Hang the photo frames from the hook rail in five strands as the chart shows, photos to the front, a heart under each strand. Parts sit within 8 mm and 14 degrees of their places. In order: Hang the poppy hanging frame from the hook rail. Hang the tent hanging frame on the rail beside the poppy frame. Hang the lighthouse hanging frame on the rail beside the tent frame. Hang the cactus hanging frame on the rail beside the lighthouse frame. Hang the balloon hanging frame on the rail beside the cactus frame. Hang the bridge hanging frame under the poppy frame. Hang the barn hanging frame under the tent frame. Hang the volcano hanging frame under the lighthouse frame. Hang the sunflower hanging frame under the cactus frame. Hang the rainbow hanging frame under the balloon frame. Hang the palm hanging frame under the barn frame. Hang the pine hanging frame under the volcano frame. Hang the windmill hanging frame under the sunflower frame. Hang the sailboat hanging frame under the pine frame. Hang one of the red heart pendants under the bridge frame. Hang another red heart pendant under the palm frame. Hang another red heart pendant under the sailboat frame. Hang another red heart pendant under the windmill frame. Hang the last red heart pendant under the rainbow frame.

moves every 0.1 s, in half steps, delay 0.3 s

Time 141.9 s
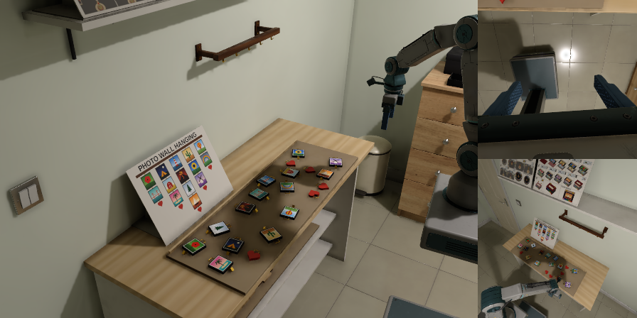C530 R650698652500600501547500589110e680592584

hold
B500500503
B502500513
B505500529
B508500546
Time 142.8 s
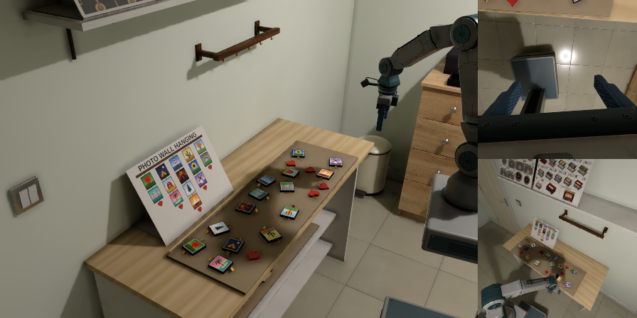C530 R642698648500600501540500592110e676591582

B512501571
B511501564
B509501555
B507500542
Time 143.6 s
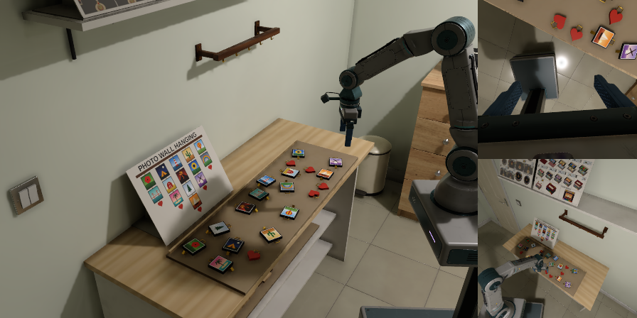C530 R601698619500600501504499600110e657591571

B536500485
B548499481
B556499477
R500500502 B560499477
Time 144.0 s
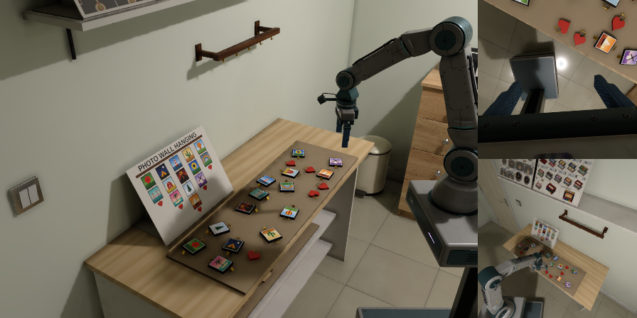C530 R597697619499600501503499600110e653591571

B561499478
B557499479
B548499482
B536499487
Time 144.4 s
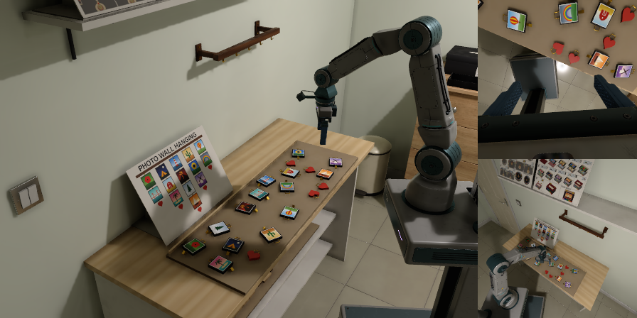C530 R578698626500600501509500600110e632591574

B522500492
hold
hold
hold
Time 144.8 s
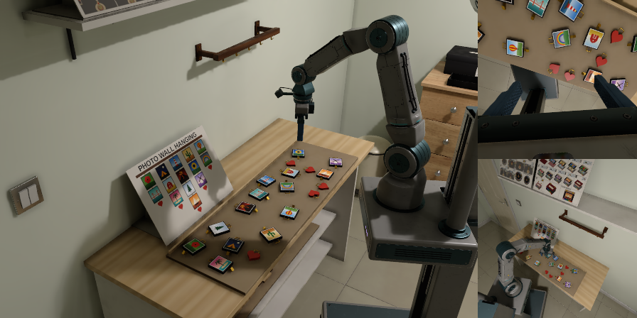C530 R561698633500600500514500599110e612591579

hold
hold
hold
hold
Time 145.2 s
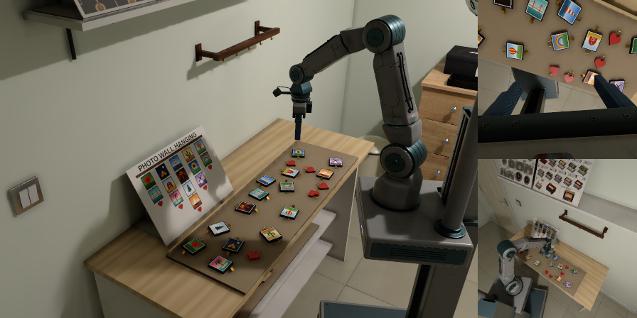C530 R560697634500600501515500599110e611591580

hold
R488500490500500500461
R475500477500502500500
R451504457500510500500
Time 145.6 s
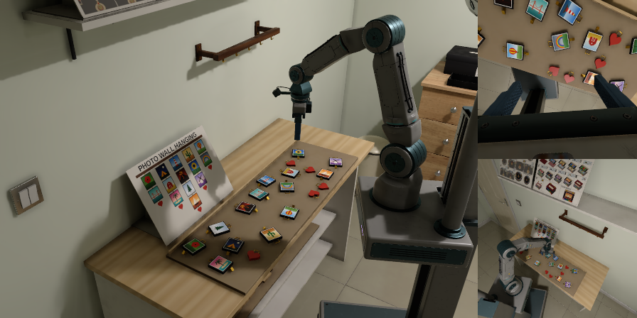C530 R560698634500600500514500599110e611591580

R430510438500520500500
R414518424500536500500
R408526418500552500500
R406534418500566500500
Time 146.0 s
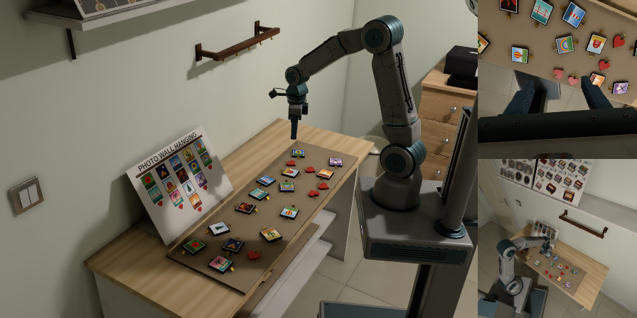C530 R555698629500600500518500598071e609592579

R406538418500574500500
R406542418500576500500
R408544418500576500500
R408548420500578502500
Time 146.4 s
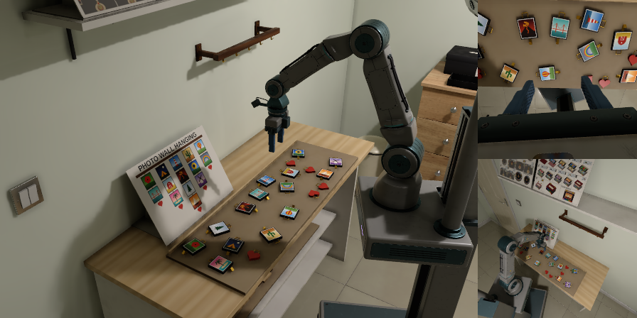C530 R536703612500600501551499586071e598595576

R410552420500578502500
R410554420500576502500
R410556422500576500500
R412558424500576500500
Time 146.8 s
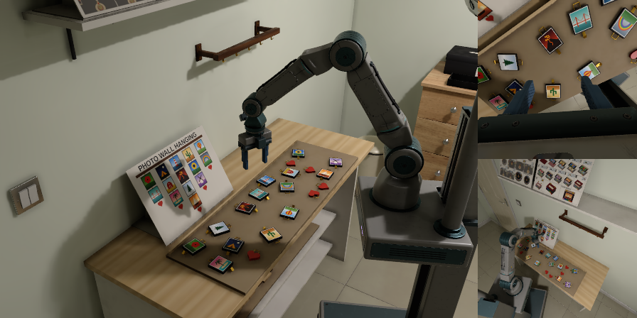C530 R516713595500600500589499546071e582602569

R414562426500578502500
R416566426502578502500
R418570428502574502500
R420576430500564502500
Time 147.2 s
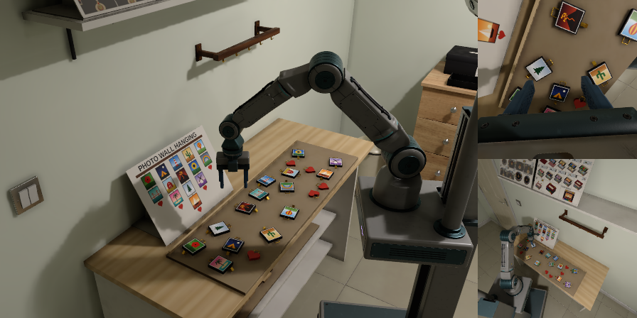C530 R497725578501600500600499492071e565615559

R426580436500554502500
R437584446500538500500
R453584461500522502500
R474568481
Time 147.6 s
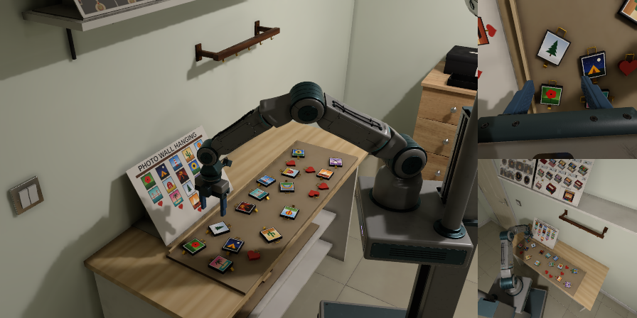C530 R479740562500600500582500443071e551634546

R490546496
R498520502
R500508502
hold
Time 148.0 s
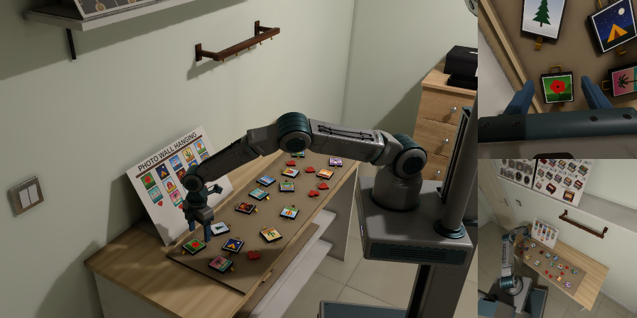C530 R469756552500600500570500428071e544653542

hold
hold
hold
R500498502
hold
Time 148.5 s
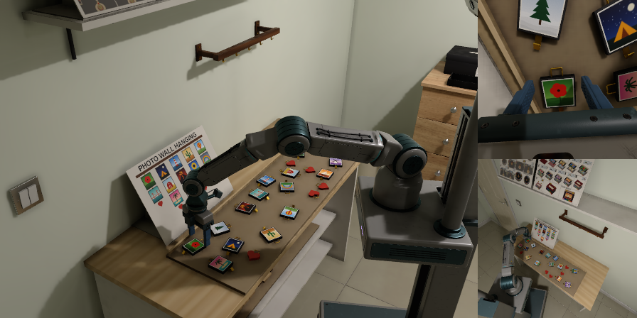C530 R469759553500600500570500428071e543655542

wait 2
R498500496
R496504492500498500500
R494514494
R496524496500498500500
R498524498
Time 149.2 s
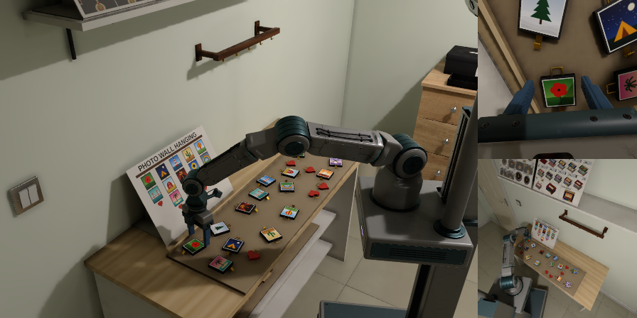C530 R468759552500600500570500428071e543655542

R500516500
hold
hold
R500502500500500500478
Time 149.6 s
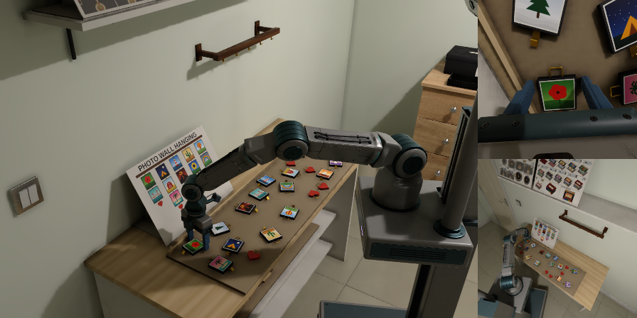C530 R467763551500600500571500429071e542658542

hold
R500500500
hold
hold
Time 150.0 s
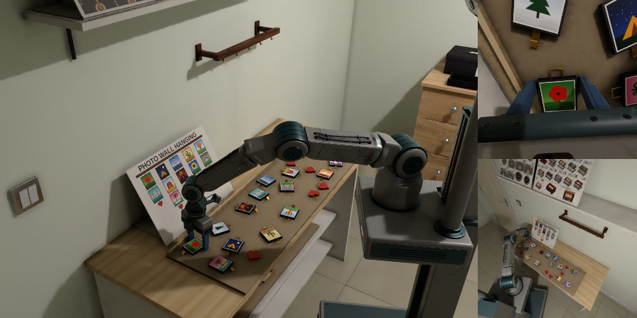C530 R468764552500600500571500429057e542659542

hold
R502482500500500500490
R502462504
R510432518500496502500
R517410538500490508500
R524396559502480518500
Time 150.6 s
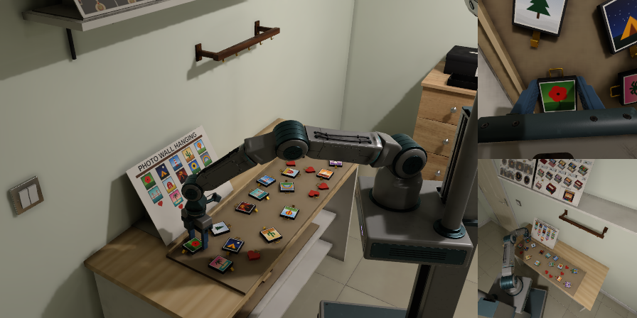C530 R468762552500600500571500429057e542658542

R532396575503470526500
R536402585509456536500
R536406591515446544500
R538410595523442545500
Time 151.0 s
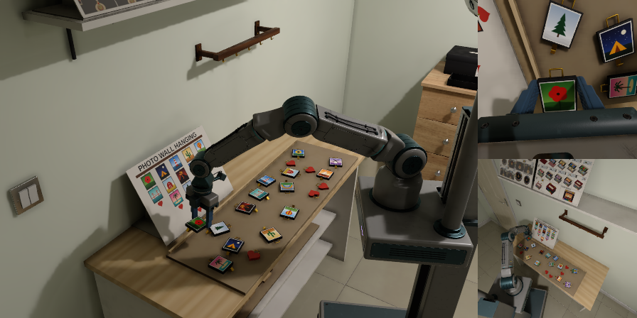C530 R472743561490600500578508437057e548640545

R536412595529442543500
R532422587533450537500
R530432579533458531500
R528434579539460527500
